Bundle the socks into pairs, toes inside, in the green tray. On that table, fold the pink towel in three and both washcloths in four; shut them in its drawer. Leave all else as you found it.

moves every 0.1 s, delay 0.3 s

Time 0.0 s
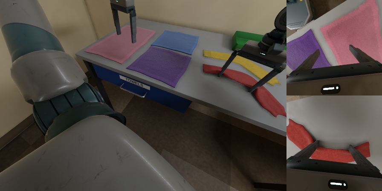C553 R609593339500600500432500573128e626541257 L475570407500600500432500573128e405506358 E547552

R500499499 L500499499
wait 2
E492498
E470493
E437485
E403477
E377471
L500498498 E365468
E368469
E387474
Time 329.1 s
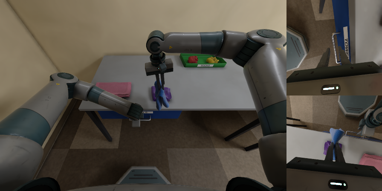C549 R526611359521598500402521501008e593541335 L489676344500594534501466594036e411582335 E500549

hold
L499499499
L498499499
hold
hold
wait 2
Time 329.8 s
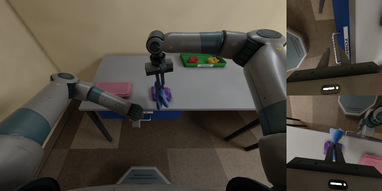C549 R526611359521598500402521501008e593541335 L488676343500594534501466594036e411582335 E500549

L500508503
L500516506
L500522507
L500521507500500500497
L500518506
L500514504
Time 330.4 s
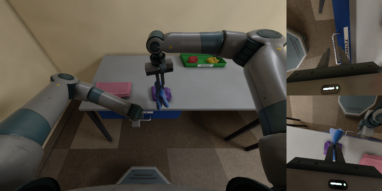C549 R526611359521598500402521501008e593541335 L488679345500594534501466594036e411584335 E500549

L500509503
L500506502
hold
hold
hold
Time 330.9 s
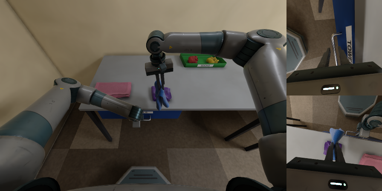C549 R526611359521598500402521501008e593541335 L488686347500594534501466594033e412588333 E500549

L500499499500500500467
hold
hold
hold
hold
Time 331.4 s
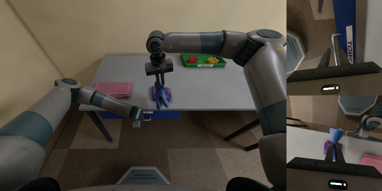C549 R526611359521598500402521501008e593541335 L488687348500594534501466594012e412588333 E500549

hold
L500499498
L500499496
L500499494499501500500
L500499490
R500498498 L500499486
L500499481498501500500
L500499474497501500500e501501500
L500499468495501500500
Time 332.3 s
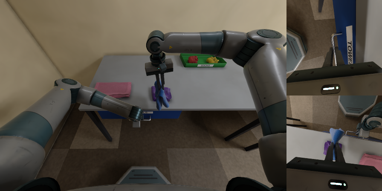C549 R526611359521598500402521501008e593541335 L488687347500594534500466594012e412588333 E500549

L500500464494501500500
L500500462494501500500
L500500461494501500500
L500500461493501500500
L500500461493501500500
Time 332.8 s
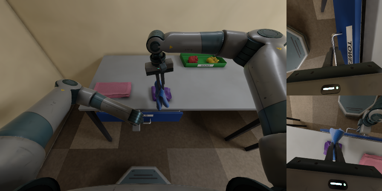C549 R526611359521598500402521501008e593541335 L488687338500595531500469595012e412590332 E500549

L499500461493501500500e503504499
L499500461494501501500e503505499
L499500462494501501500e503506499
L499500462493501501500e503508497
L499500462493501501500e503509497
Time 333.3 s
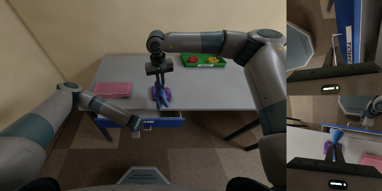C549 R526611359521598500402521501008e593541335 L488687325500597525500475597012e412593331 E500549

L499500461493501501500e504509497
L499500461494501501500e504510497
L499500461494501501500e504510497
L499500461493501501500e504509497
L499500461493501501500e504510497
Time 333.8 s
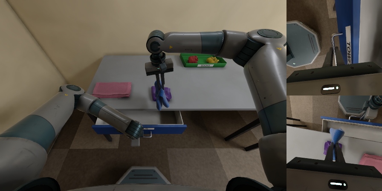C549 R526611359521598500402521501008e593541335 L488687312500598519500481598012e414597330 E500549

L499500461493501501500e505510496
L499500461493501500500e505511495
L499500462493501500500
L499501466
L499501472495501501500
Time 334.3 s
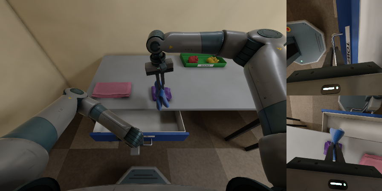C549 R526611359521598500402521501008e593541335 L488687299500599513500487599012e416601328 E500549

L499501480
hold
hold
hold
L499501490
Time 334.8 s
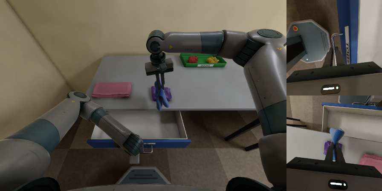C549 R526611359521598500402521501008e593541335 L488686290500600509500491600012e417605327 E500549

L499501487497501500500
L499501484
L499501484
hold
hold
hold
